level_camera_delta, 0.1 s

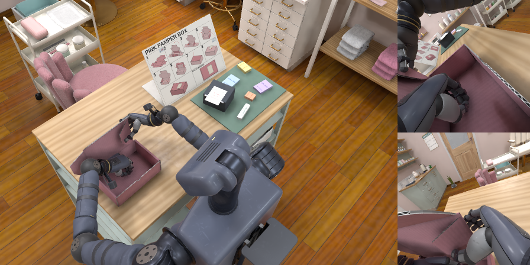R -276 1247 892, -66 52 -55, -57 13 81, 56, tips 15 9 124, 21 80 125, 4 80 126, -13 81 122, -27 83 109. L -265 1378 780, 8 99 10, -71 13 -70, 0, tips 15 -43 121, 21 -56 124, 4 -58 125, -13 -61 122, -27 -63 109. Base. Camera 2233, 2 81 59, 100 -3 0

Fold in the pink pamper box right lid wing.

R486506510492501490497t502504500i500500499m500501500r500500500l500500500 L500515498498500500510t500508503i501498501m500499501r500499500l500499500 B500500500
